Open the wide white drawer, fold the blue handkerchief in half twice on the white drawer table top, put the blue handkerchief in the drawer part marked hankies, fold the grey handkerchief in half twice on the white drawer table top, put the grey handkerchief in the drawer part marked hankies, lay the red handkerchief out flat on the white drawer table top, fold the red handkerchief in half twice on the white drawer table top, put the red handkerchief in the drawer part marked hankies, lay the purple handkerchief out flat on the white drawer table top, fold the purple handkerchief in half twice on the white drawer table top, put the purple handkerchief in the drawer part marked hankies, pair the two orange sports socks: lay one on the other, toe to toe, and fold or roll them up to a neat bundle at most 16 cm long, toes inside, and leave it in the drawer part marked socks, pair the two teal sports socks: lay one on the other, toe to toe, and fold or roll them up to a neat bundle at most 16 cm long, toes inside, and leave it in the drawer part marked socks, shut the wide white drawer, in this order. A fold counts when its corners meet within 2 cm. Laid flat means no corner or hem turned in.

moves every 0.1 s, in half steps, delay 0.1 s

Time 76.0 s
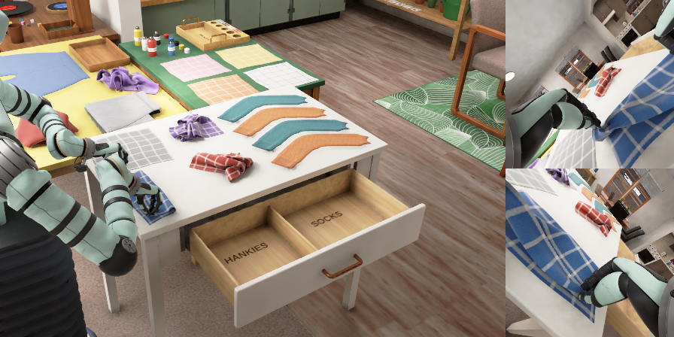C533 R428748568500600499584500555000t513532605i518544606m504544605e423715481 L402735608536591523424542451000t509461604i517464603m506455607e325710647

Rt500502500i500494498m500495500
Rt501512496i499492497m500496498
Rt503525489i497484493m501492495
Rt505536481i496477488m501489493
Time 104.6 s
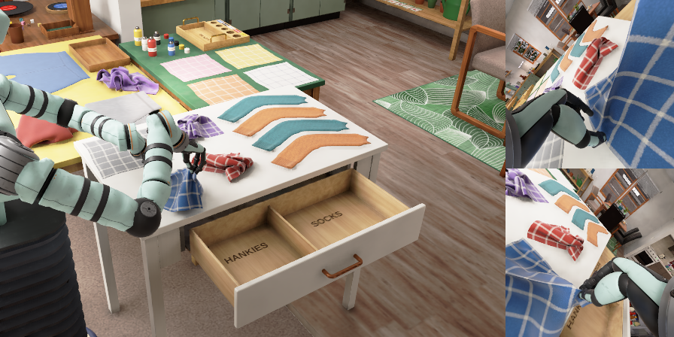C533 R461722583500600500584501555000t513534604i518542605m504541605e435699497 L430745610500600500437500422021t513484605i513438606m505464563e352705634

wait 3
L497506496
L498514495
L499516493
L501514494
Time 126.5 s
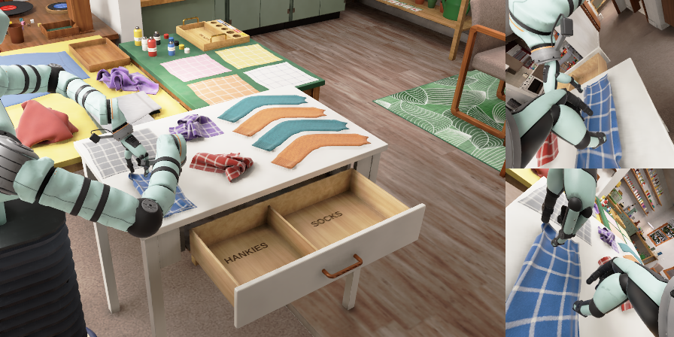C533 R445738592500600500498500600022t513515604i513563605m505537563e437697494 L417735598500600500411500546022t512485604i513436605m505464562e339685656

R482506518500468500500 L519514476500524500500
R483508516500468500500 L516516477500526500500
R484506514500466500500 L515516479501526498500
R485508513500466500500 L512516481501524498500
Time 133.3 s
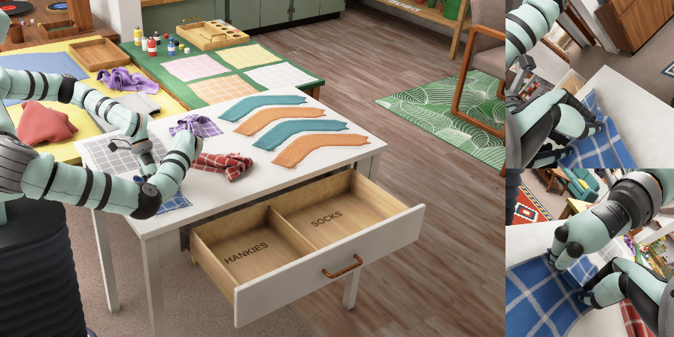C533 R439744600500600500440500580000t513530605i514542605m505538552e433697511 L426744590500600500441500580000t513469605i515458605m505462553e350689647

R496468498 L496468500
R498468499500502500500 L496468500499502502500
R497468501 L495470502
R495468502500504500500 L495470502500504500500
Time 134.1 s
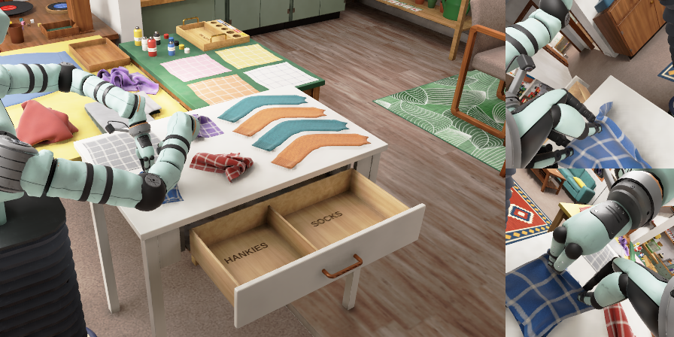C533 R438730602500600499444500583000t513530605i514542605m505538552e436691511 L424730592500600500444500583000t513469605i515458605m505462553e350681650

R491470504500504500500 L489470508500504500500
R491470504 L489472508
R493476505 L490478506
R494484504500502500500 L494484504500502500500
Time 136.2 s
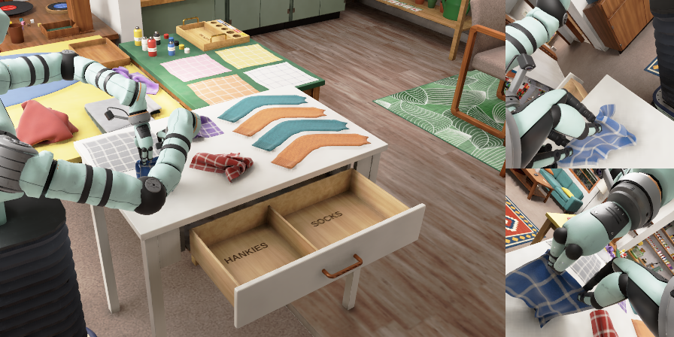C533 R437722604491599515446483583000t513530605i514542605m505538552e437693507 L423722594491599514446483583000t513469605i515458605m505462553e355670650

R503506490527500518500 L501506489528500516500
R501506489528500516500 L503506490526500515500
R502508487524500514500 L504506488524500514500
R502510487519500512500 L504508488521500512500
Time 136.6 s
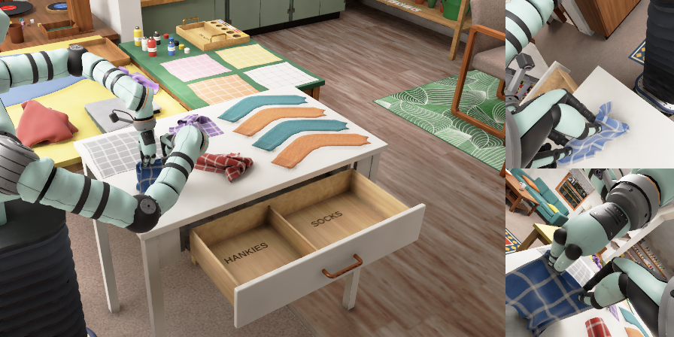C533 R438723602477591536451458576000t513530605i514542605m505538552e432704501 L424724593477591535451458576000t513469605i515458605m505462553e367662639

R504512484515500510500 L504512487515498510500
R507516481513500506500 L506516483513498506500
R508520479511500505500 L508520479511500505500
R508518479510500507500 L508520479511502505500
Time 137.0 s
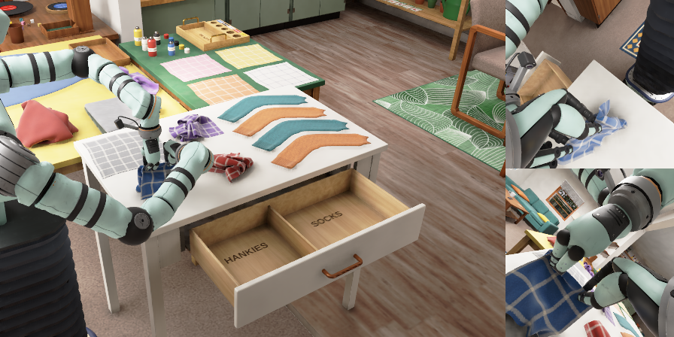C533 R439726599472585545453447571000t513530605i514542605m505538552e429708499 L425726590471585544453447571000t513469605i515458605m505462553e371661633

R506516483506500505500 L506516483507500504500
R504512488504500502500 L502510487504500502500
R498506495502500501500
hold
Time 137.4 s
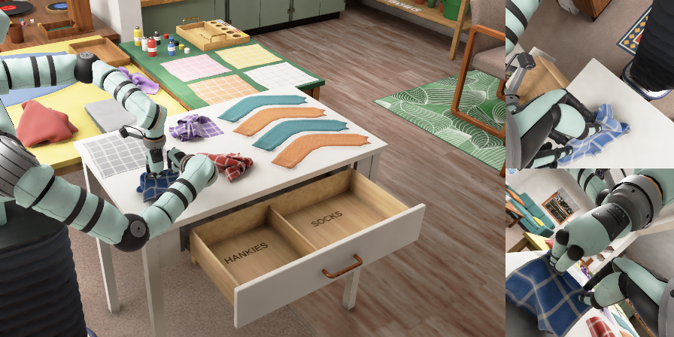C533 R442729596468581549455441568000t513530605i514542605m505538552e427711497 L428729587468581549456441568000t513469605i515458605m505462553e376662626

L496500500
hold
hold
R501502494 L498502495502500501500
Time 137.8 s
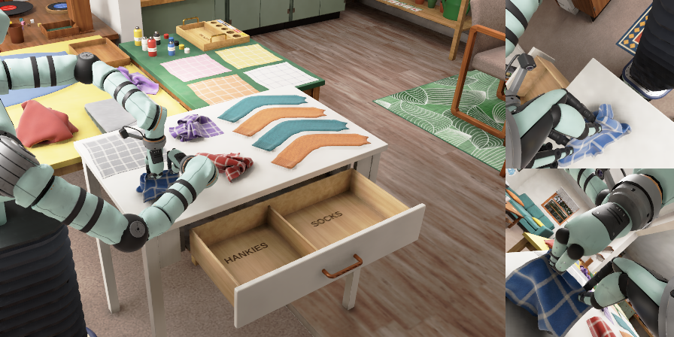C533 R441729596468581550456441567000t513530605i514542605m505538552e427711497 L428729587468581549456441568000t513469605i515458605m505462553e376662626

R504506488 L501506489
R506508483502502501500 L505510485
R507510481 L507512481503500499500
R508512479502500501500 L507512481
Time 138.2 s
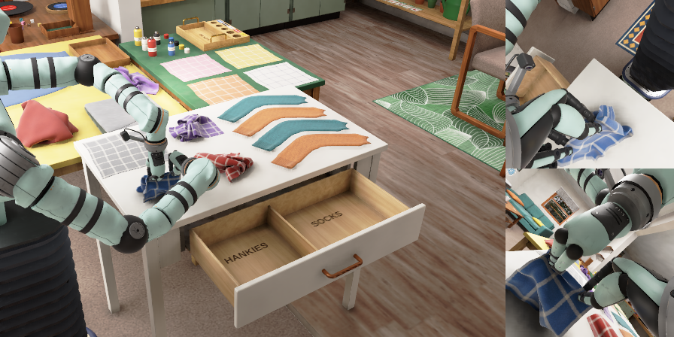C533 R443730594468580550456441567000t513530605i514542605m505538552e427711496 L429731585467580550456440567000t513469605i515458605m505462553e377663623

R508514479502500501500 L505512480502500501500
R508514479 L505512480502500501500
R508512479502500501500 L507512481
R508514479 L507514481
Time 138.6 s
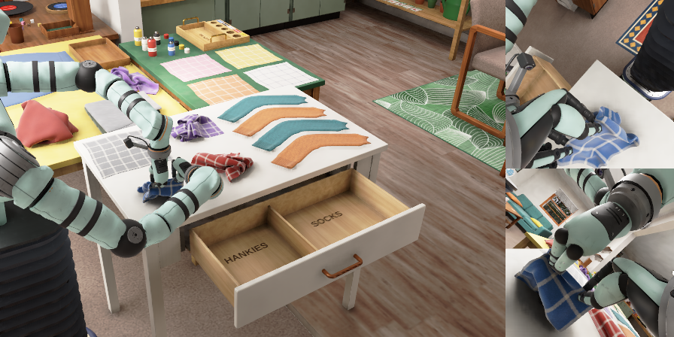C533 R446734589467579552457439566000t513530605i514542605m505538552e426712493 L432734580466579551457439566000t513469605i515458605m505462553e380666615

R507514481 L505514480502500501500
R507514481 L504512482
R507514481 L504512482
R507514481 L504514482
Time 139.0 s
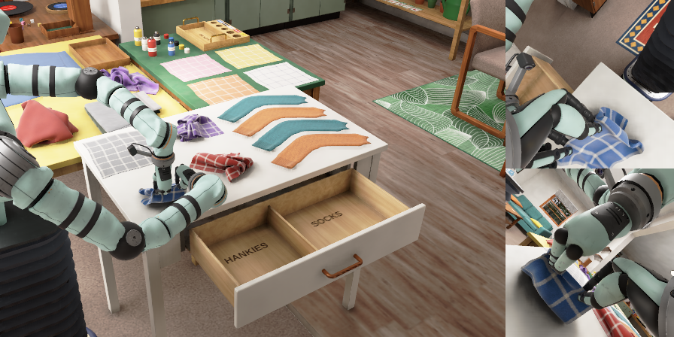C533 R449737585467579552457439566000t513530605i514542605m505538552e425713492 L434737576466578552457438565000t513469605i515458605m505462553e381669609

R506514483 L506516483
R504514482 L505514485
R505514480 L504514484
R507516481 L502514483
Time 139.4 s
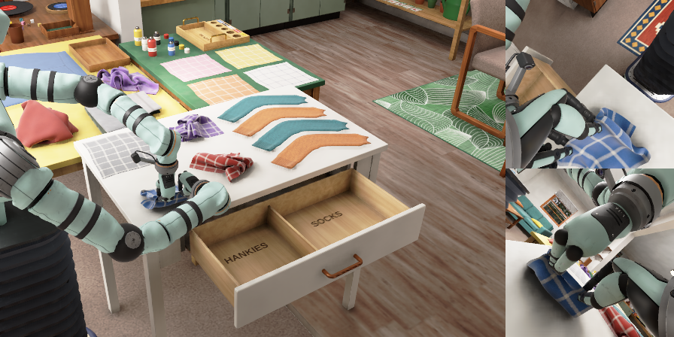C533 R451740582467579552457439566000t513530605i514542605m505538552e425713491 L437740573466578552458438566000t513469605i515458605m505462553e382671604

R507516481 L502514483
R504514482 L502514483
R504514482 L502512483
R507514481 L499512484
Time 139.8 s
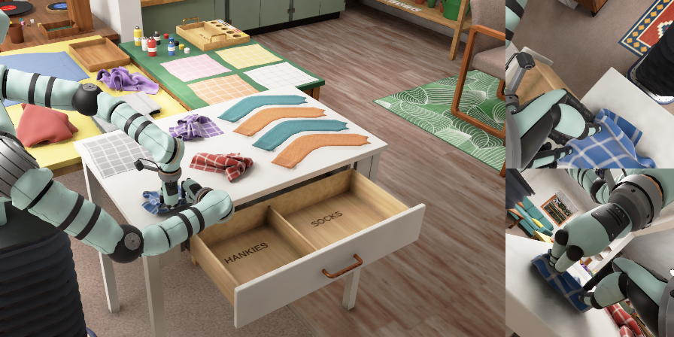C533 R453743578467579552457439566000t513530605i514542605m505538552e425713490 L439744569465578552458438566000t513469605i515458605m505462553e383674596

R504512482 L496510487
R503510486 L490506493
R501508489 L486502497500502500500
hold
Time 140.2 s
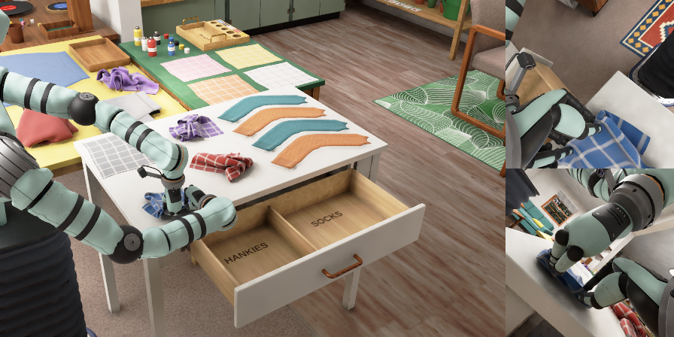C533 R456747574467579552457438566000t513530605i514542605m505538552e425713490 L442747565465578552458438566000t513469605i515458605m505462553e382677588

hold
hold
R491490504495500497500 L471486481494510495500
R487480509491500496500 L479478510489500490500
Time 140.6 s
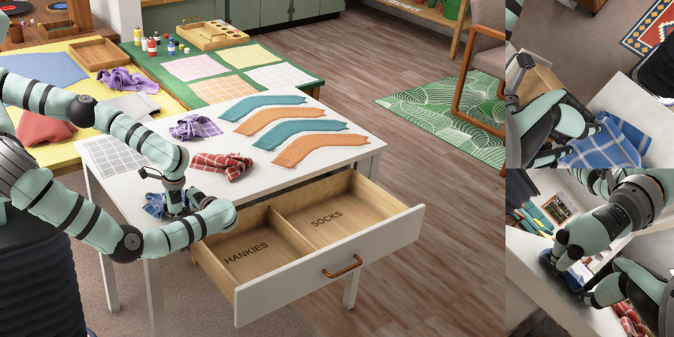C533 R456747574467579552457439566000t513530605i514542605m505538552e425713490 L442747565465578552458437566000t513469605i515458605m505462553e382677586

R486472515485502490500 L488472534486492488500
R487462522479500488500t501518493 L482462531480496486500
R487456518477500484500e535458520 L481456520475500483500e485486584
R487454512475500483500 L485456513473500482500
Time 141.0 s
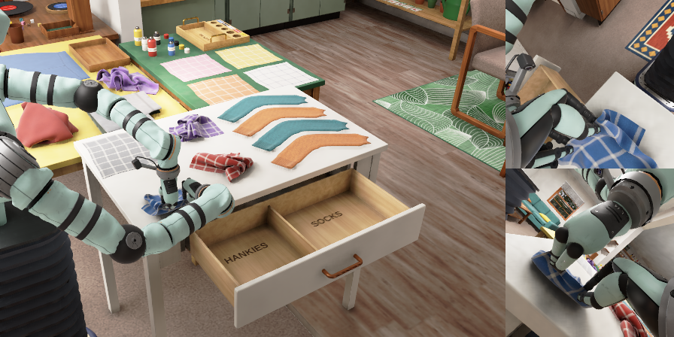C533 R454742577472586542454449573000t513530605i514542605m505538552e428710488 L440741568473586544453449572000t511469605i515458605m505462553e381673606

R491456504475500483500 L488456505473498482500
R495456502474500485500 L492456503473498482500
R497454496474500485500 L497454496475500483500
R504452488475500483500 L503454490474500485500
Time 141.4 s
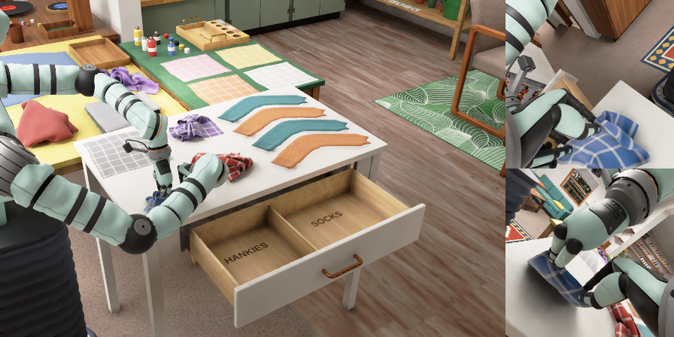C533 R453731578485596522448473581000t513530605i514542605m505538552e436698486 L439731569488597523447474581000t511469605i515458605m505462553e375670625

R510456480475500483500 L506458483472500484500
R512466475473500482500 L510464476473500482500
R513480473476500486500 L511480474477502484500
R513494473481500488500 L513496473481500488500
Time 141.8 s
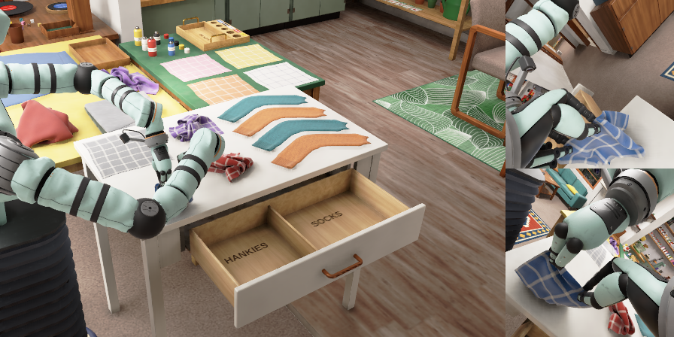C533 R456724574497600505446494584000t513530605i514542605m505538552e440689486 L441723565499600506445495583000t511469605i515458605m505462553e373672629

R515506470485500490500 L515508470485500490500
R518516464487500491500 L516516463487500491500
R518520464487500491500 L516522463487500491500
R516526468487500491500 L513524469487500489500
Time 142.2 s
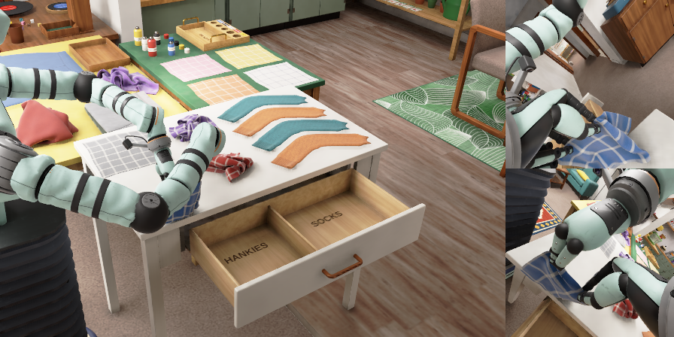C533 R461724567505600492446509584000t513530605i514542605m505538552e442685484 L446724558506600493446509584000t511469605i515459605m505462553e373679626

R512528477487500491500 L509526478487500489500
R504526487485500490500 L502526487486500488500
R497528496483500489500 L496528496484500487500
R495532502482500487500 L493532501482500487500
